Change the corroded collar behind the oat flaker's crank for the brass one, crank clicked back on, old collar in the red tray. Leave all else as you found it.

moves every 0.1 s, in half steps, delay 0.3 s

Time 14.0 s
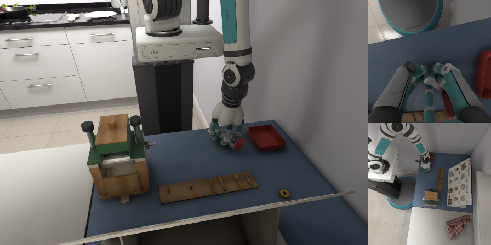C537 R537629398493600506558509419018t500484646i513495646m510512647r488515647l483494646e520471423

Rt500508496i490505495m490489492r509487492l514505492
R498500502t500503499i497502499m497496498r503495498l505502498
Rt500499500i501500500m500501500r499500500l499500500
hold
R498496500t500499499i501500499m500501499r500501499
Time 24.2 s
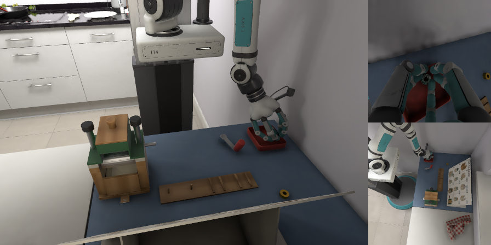C537 R583625396551580467422527444023t500482645i515495644m510514644r491521646l480489646e535476430

hold
Rt500500501
hold
hold
hold
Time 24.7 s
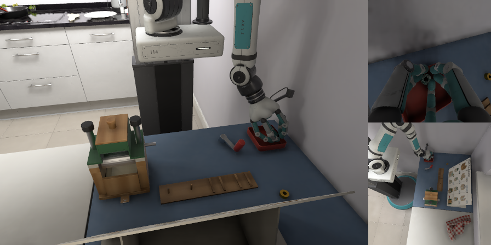C537 R583626396552579468422528443023t500482644i515495644m510514644r491521646l480489646e535476429

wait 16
Rt500498501i502499500m501501500r499495498l502504498
R498506500t500491502i509497502m505507502r495501500l495502500
R498504500t500483502i518494502m511514502r490508500l487499500
Rt500480503i520493502m512516502r488511501l484498501
R500498500t500485501r488510500l485499500
R498496500t500493500m506509501r487510502
R498494498i504499500m506508502r487510502
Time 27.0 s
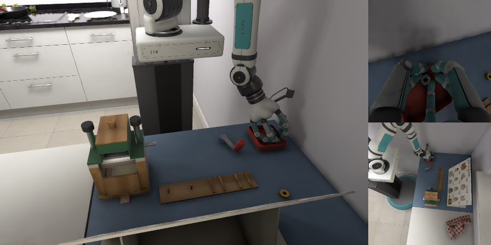C537 R583626396551579468422527444039t500471646i525492646m516522646r487523645l473489646e536477429

R498490498m506508502r488509502l493500501
R496472501m506508502r489509502
R491456497m503504501r492507502l500500501
R485446474500502498500m500499500r501500501l503500500
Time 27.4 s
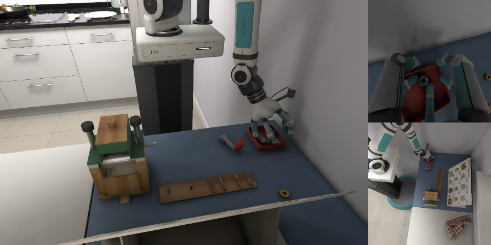C537 R584625395551580467422527443058t500461646i536488647m520528646r479530645l462488646e535475430

R478452443502504498500m498497499r506496500
R472468410
R468482386500502500500r504496500
R464490376496502503500r502498500
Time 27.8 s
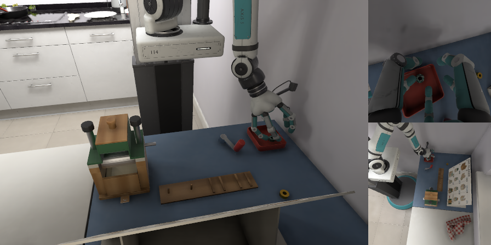C537 R582616391551579467422528444069t500461646i537488646m525534647r471536647l461488647e527468431

R464490376495500505500
R467490380493498507500
R470490386489498508500
R478504412491498508500
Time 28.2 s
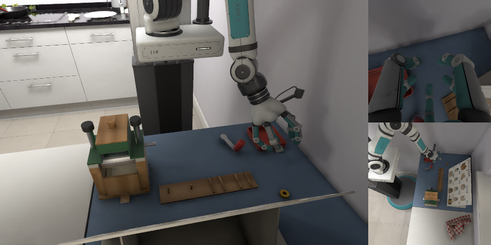C537 R575613367550580466421526445062t500461646i537488646m523532646r477532647l463488647e519470422

R492518443495500505500
R503528469496500503500
R507528484
R507518495
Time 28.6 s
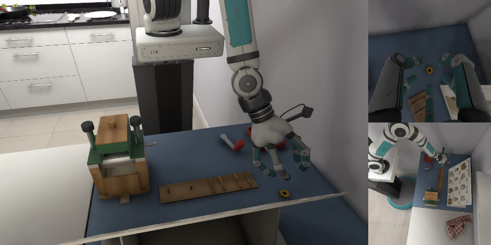C537 R570613345546580463420519443062t500461646i537488646m523532646r477532647l463488647e516476414

hold
hold
R498498502
hold
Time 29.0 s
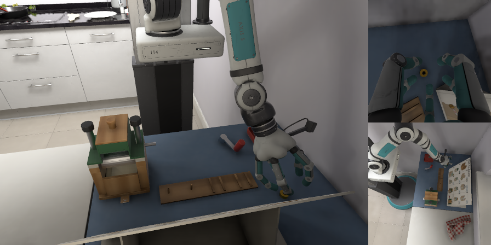C537 R571618341546580462420518442062t500461646i537488646m523532646r477532647l463488647e518480411

hold
hold
R503512495
R510524490500500498500
R512526488
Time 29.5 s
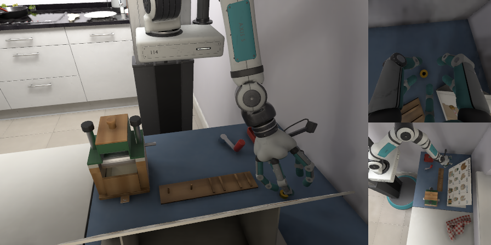C537 R572618341546580462420518443062t500461646i537488646m523532646r477532647l463488647e518480411

R508520490
R507516493
R505512495t500501500i499501500r502498500l502500500
R502508498t500505500i495502500m497497500r504495500l505501500
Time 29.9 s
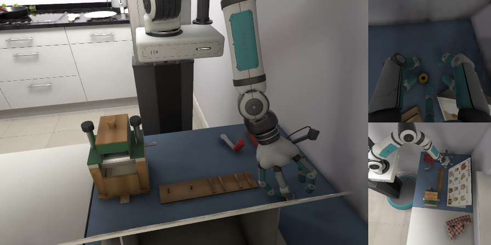C537 R574624339546580462420519442062t500461646i537488646m523532646r477532647l463488647e520486408

R496506503t500508500i492503500m495494500r505493500l509502500
R495504505t500511500i490503500m494491500r506491500l510504500
R493504505t500511500i489503500m494491500r506491500l511504500
R494504503t500511500i488504500m494491500r501498500l502502500
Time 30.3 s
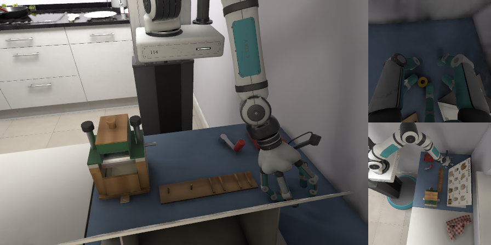C537 R575626338546580462420519443054t500465646i533489647m521529646r480528647l467489647e521488407

R494504503t500505500i492502500m495493500r500498499l501502499
R494504503t500499499i500500498m500500499r500496498l502503498
R493506505
R493506505
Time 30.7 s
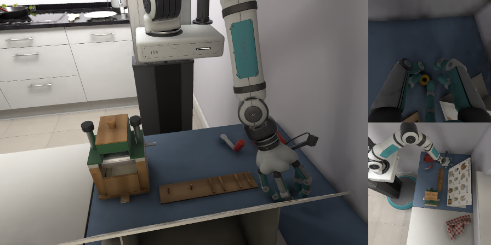C537 R574627339546580462420519443034t500478647i521493647m514520647r486524647l474489647e521488407

R495506505l500504500
R497506505
hold
hold
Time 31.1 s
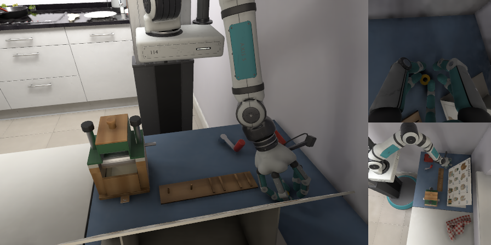C537 R573628339546580461420519443035t500474646i524492645m516521645r489522645l478488645e520489407

hold
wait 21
R493482505t500501500i498501500m499498499r497496500l499505500
R488460510l500505500
R478440514499498504500t500502500i497501500m498498499r499495499
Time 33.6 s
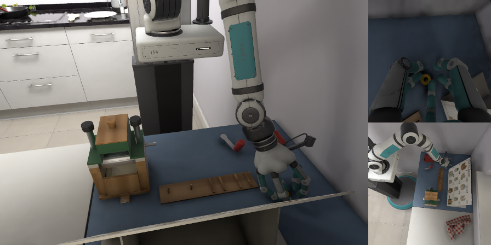C537 R573628339546580462420519443035t500474646i524492645m516522646r490522645l479488645e520489407

R467436520497496515500l503504499
R448452526495490531500
R430474531494486546500
R420488532495484554500
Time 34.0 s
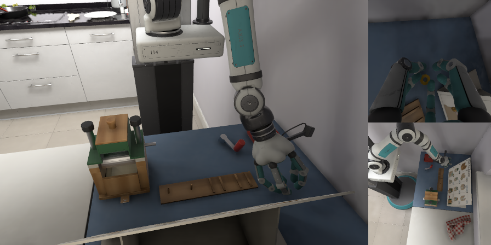C537 R569618342543582461420514441033t500476646i522493645m514520645r488522646l476489646e517479412

R419490535498484557500
R419492535500482557500
R421492536502482557500
R421492534506482556500
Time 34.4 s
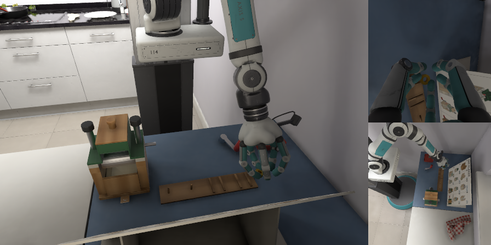C537 R552614348515591462428484433033t500476646i521493645m514520645r489522646l476489646e515471419

R420492532508484557500
R422492532512484557500
R424494532514484556500
R426494529518486556500
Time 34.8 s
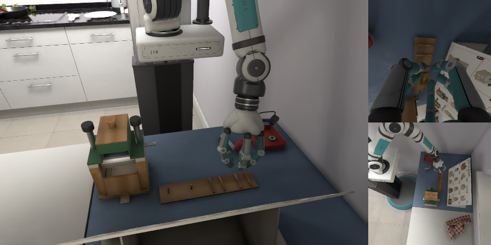C537 R535613355482592465450461423033t500476646i521493645m514520645r489522646l477489646e517468423

R426494529520486555500
R428494529522488553500
R428496529524490553500
R430496529526492552500
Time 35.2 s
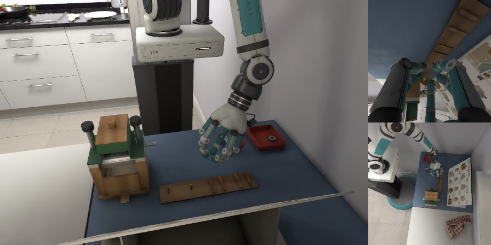C537 R520611361454584471473455415033t500476646i521493645m514520645r489522646l477489646e519470422

R432496526527496550500
R434498518521498539500
R441502508512500524500
R450502503506500511500
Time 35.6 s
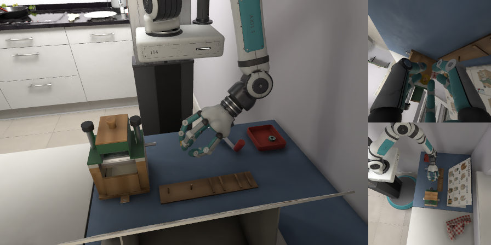C537 R502610368424562481497468405033t500476646i521493645m514520645r489522646l477489646e524479416

R459502499
R475502498
R489500498
hold
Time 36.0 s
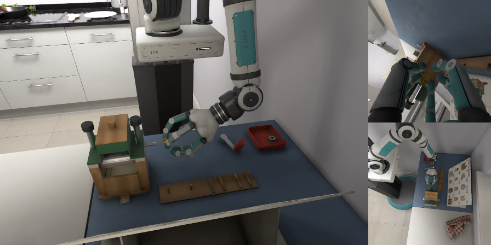C537 R491610368418555485501474403033t500476646i521493645m514520645r489522646l477489646e522482412

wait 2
R496498503
R490498502
R484500499
R482500499
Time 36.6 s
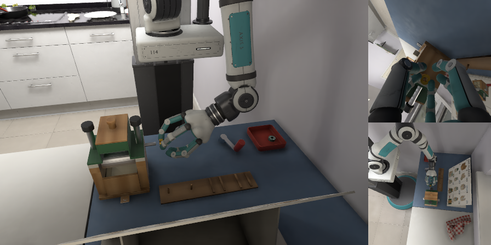C537 R490610368418555485501474403033t500476646i521493645m514520645r489522646l477489646e521482412

R484498499
R484498499
R484498499
R479498498
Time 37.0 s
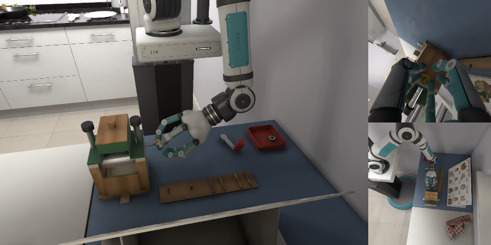C537 R487610368418555485501474403033t500476646i521493645m514520645r489522646l477489646e519482411

R475498496
R473498497
R475498498
R484498499
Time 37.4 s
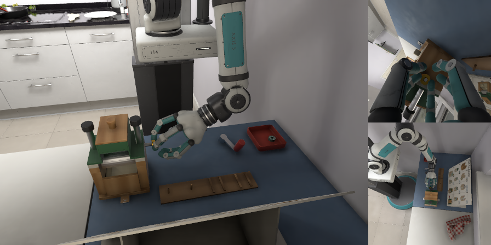C537 R484610367418555485501474403033t500476646i521493645m514520645r489522646l477489646e517481410

hold
hold
hold
hold
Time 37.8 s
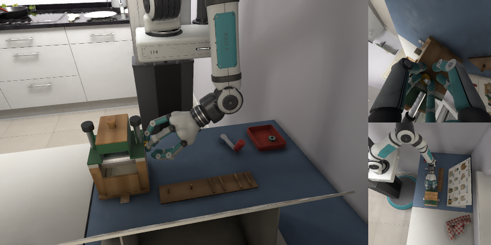C537 R480610366418555485501474403033t500476646i521493645m514520645r489522646l477489646e515481409

Rt500498500i502499500m501501500r498497499l501504499
R500500502t500493500i507498501m504505501r495502500l495502500
R505502503t500487501i513496502m508510502r491507501l488500501
R511500504t500497501i505499502m502503502r495501501l496502501
R523494506t500497501i504499501m502503501r495502501l495501501
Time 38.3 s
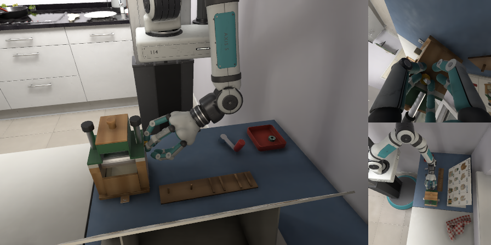C537 R480610366418555485501474403036t500474646i523492645m515521645r488523646l476489646e515481409

R538490509502500500500i501499500l499500500
R549486512506498497500m501501500
R553486515511498492500
R557490522521494482500i501500500
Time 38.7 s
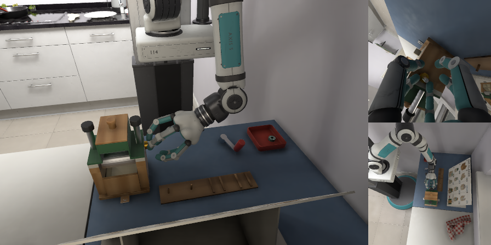C537 R485610367418555485501474403048t500468647i530490647m519526646r481526647l469490647e518481411

R560496528534490472500
R560498530536486465500
R560498530536484461500
R560498532533482460500
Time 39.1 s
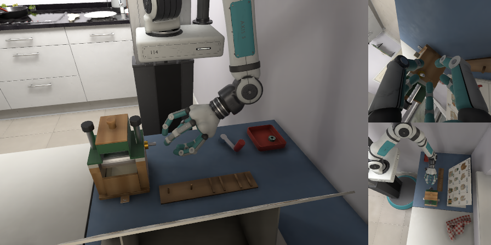C537 R498608372426566490503489401050t500467647i531490647m519527646r480526647l469490647e520476417

R560500532531478458500
R563500534529474458500
R563500534525472457500
R565502535521468458500
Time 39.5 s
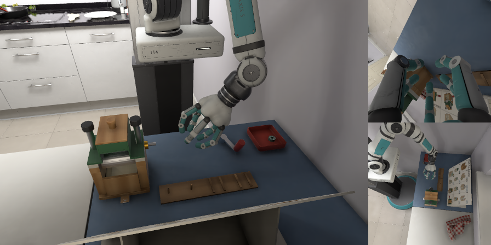C537 R513609379448585500518511402050t500467647i531490647m519527646r480526647l469490647e516468423

R565502535515466459500
R567502537511464459500
R563502536508466462500
R546510530503472471500
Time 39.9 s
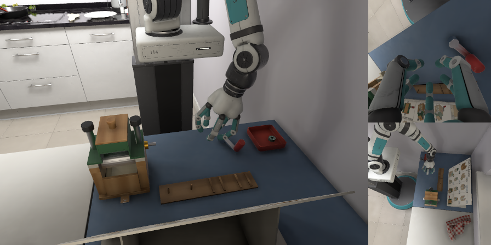C537 R526610385471596505541517410050t500467647i531490647m519527646r480526647l469490647e514464427

R525522524501480482500
R507528517500490490500
R496528513
R493518507
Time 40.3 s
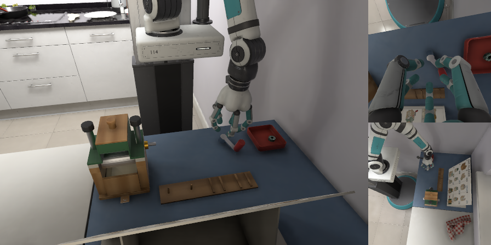C537 R539612392494600505564508424050t500467647i531490647m519527646r480526647l469490647e514461431

R497506505
R496500503
hold
hold
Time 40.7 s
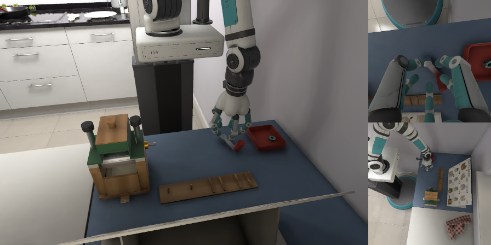C537 R539617394496600505565507424050t500467647i531490647m519527646r480526647l469490647e515463429

hold
R495518507500502500500
R490536512500504500500
R488542514498504500500
R490534512t500502500i498500500m499499500r502498500l501500500
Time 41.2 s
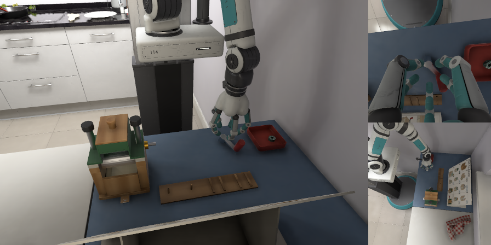C537 R539617394496600505565507424050t500467647i531490647m519527646r480526647l469490647e516464428

R492526510t500505500i495501500m497496500r504496500l505501500
R493520507t500505500
R495512505t500505500i495502500m497496500r503495500l505502500
R497506505t500505500i495502500m497496500r503495500l505502500
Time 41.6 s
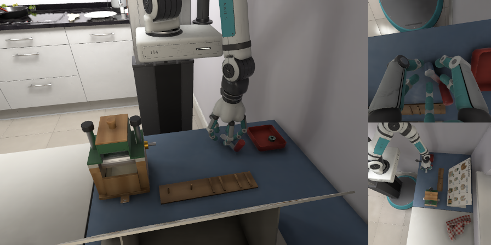C537 R537626396495600505563507423048t500468647i531490647m519526646r481526647l469490646e519469424

Rt500505500i495502500m497496500r503495500l505502500
R498500502t500505500i495502500m497496500r504495500l505502500
Rt500505500i495502500m497496500r504495500l505502500
Rt500505500i495502500m497496500r504495499l505502500
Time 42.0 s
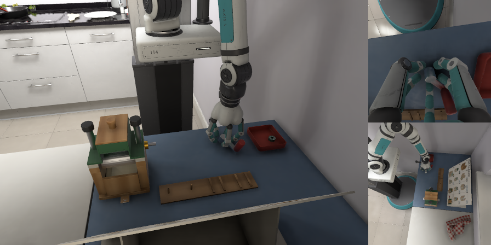C537 R536628397495600505563506423038t500474647i526491647m516522647r484521647l474491647e519470423

Rt500505500i495502500m496496500r504495499l505502500
Rt500501500i495502500m496495500r505495499l505502500
Ri495502499m495495499r505495499l505502499
Ri499500500m495494499r502499499l505502500
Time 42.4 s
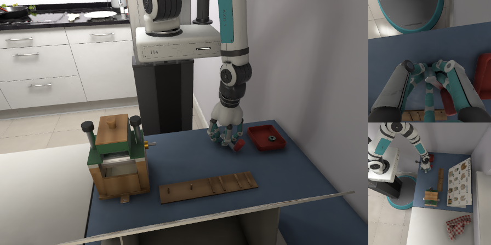C537 R536629397495600505563506423027t500480647i520493647m514518647r487516648l480493647e519470423

Rm494493498l501500499
Rt500502499i498501499m496497498r504497498l502500499
Rt500506497i490503495m493492494r508491495l508503495
Rt500511495i484505491m489487490r512486491l515505492
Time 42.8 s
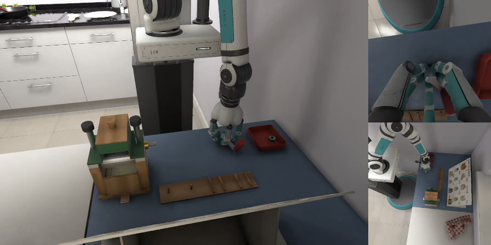C537 R536628397495600505563506423023t500480647i518494648m512515649r488515648l484495648e519470423

Rt500514493i480507488m486483487r515483487l519507488
hold
hold
R496478501r513484488
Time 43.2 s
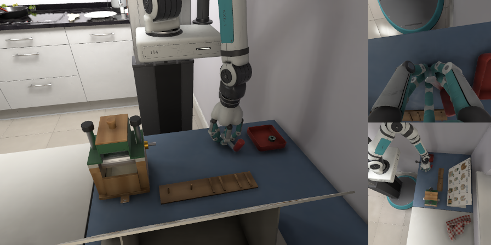C537 R536629397495600505563507423019t500482646i517494647m511514648r489513647l485495646e519470423

R496456499502498500500
R491440495503494504500
R482438489504488509500
R468452477507476519500
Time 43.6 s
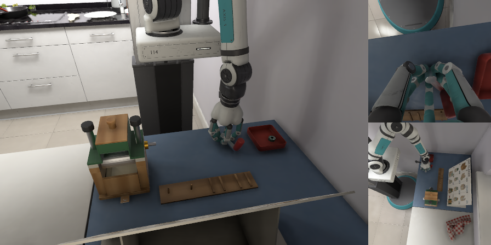C537 R536626397495600505563507423019t500482646i517495647m511514647r489513647l485495646e517467425

R456472467511464528500
R451484462512460534500
R451486462513460538500
R453488466511460541500
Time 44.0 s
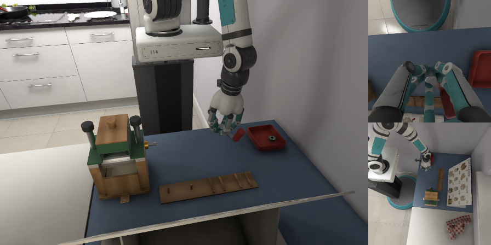C537 R531615394485598508572517433019t500482646i517495647m511514647r489513647l485495646e514463428

R456490467511460541500
R456490469512462543500i480505488l517507489
R456490469510464545500
R458492469508464545500
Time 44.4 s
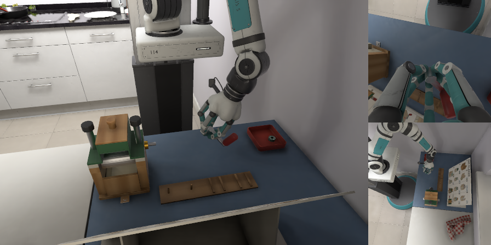C537 R520612385456589508580544458019t500482646i517495647m511514647r489513647l485495646e519469423

R458492471510466547500
R459492473510468547500
R459494473509470549500
R459494473509472549500
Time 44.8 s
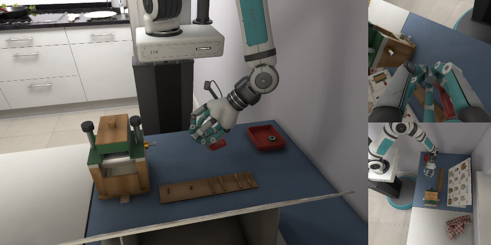C537 R510609378428570499569571483019t500482646i516495647m511514647r489513647l485495646e526478418

R457494475508474545500
R454496482506482532500
R451498488503490518500
R454498492
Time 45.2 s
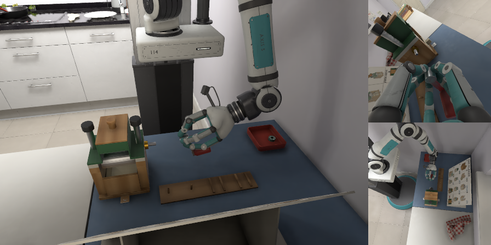C537 R501607371410541486541591501019t500482646i516495647m511514647r489513647l485495646e531490413

R462498494m488483487l517508489
R477498498
R490498502
hold
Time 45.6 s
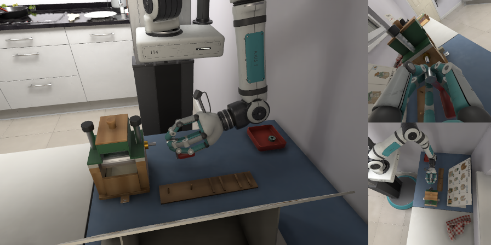C537 R492607368407530481530595506019t500482646i516495647m511514647r489513647l485495646e528492410

R498498500
hold
hold
hold
R490500502503500504500
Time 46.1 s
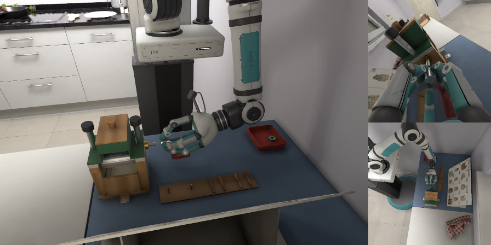C537 R490606368407530481530595506019t500482646i516495647m511514647r490513647l485495646e528492409

R482502501503500508500
R480502500503500508500
R484498499503500504500
R484498499500500502500
R482498499500500502500
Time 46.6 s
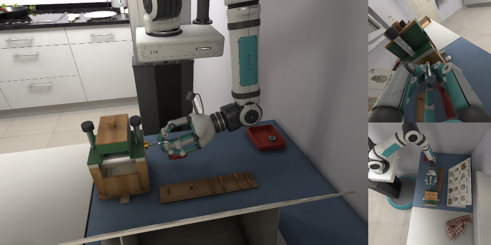C537 R487607368405527482526596508019t500482646i516495647m511514647r490513647l485495646e527494408

R477500498500500502500
R475498496m488483489r512484489l517507490
R484498499
hold
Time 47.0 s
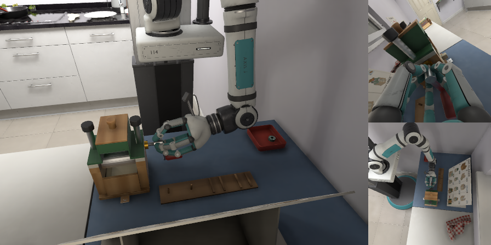C537 R483607367405525482524597508019t500482646i516495647m511514647r490513647l485495646e526494406

hold
R496498501t500515491i476508484m485480485r515480485l521508486
R492498499t500524483i465511471m478470471r522471472l533512473
R490498500t500529478i460513463m475465463r526466463l538513465
R490498500i459512463
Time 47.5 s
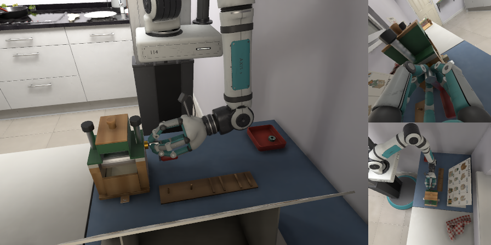C537 R482607366405525482524597508019t500483646i516495647m511514647r489513647l485495646e524494406

R488498500t500527480i459512463m475464463l537514465
R486498500l537514466
R484498499m476464462r525465463
R482498499
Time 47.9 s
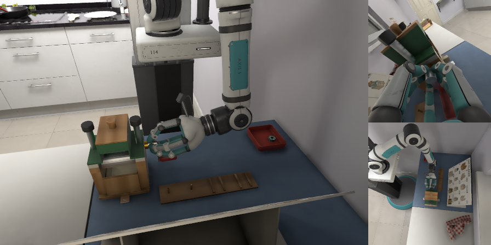C537 R480607366405525482524597508017t500484645i516496646m510514647r491513647l486496645e524494405

R482498499
Rt500527481i460511465m475464463l537511466
hold
hold
